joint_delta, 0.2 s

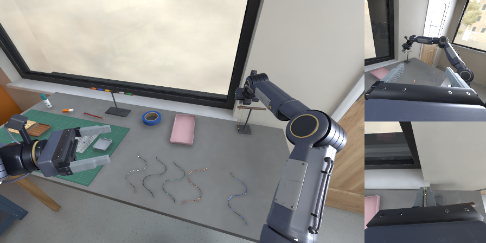R joints 20 46 19 50 135 -48 19, 731 -416 163, 58 -18 -79, -29 -96 0, 6. L joints 18 -4 -2 116 65 89 69, 353 148 339, 20 -98 -7, -97 -20 11, 110. Torso joints 427. Base. Camera 56 -11 649, 75 -9 -66, -13 -99 0

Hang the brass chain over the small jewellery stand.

R501500500500500500500508 B500500500
